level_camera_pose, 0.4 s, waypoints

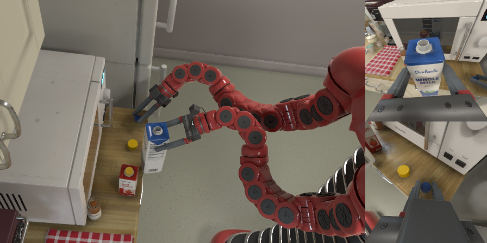R -2 1228 885, -64 64 -43, -56 -1 83, 26. L 64 1072 691, -89 42 -18, -20 0 98, 64. Camera 1280, 11 81 58, 99 -14 0
R500807471436564457444499583026 L516768423411542482480500598064

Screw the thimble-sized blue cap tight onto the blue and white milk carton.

R505791436469572438414506550021 L522775388412541477475500597058
